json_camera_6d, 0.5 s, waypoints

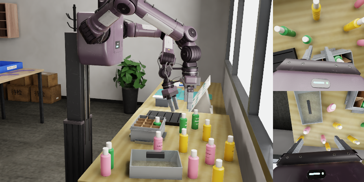R 220 49 1270, -2 97 23, 5 -23 97, 110. L 215 98 1665, 27 96 4, -52 18 -84, 42. Base. Camera 624, 2 -97 -23
{"right": {"position": [0.220, 0.049, 1.270], "rotation": [-0.998, -0.030, 0.049, 0.054, -0.227, 0.972], "gripper": 0.110}, "left": {"position": [0.215, 0.098, 1.665], "rotation": [0.810, -0.208, -0.548, -0.518, 0.185, -0.835], "gripper": 0.042}, "base": [0.000, 0.000, 0.000]}

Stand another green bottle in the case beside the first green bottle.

{"right": {"position": [0.220, 0.049, 1.270], "rotation": [-0.998, -0.030, 0.049, 0.054, -0.226, 0.973], "gripper": 0.110}, "left": {"position": [0.271, 0.101, 1.700], "rotation": [0.822, -0.210, -0.529, -0.497, 0.189, -0.847], "gripper": 0.042}, "base": [0.000, 0.000, 0.000]}
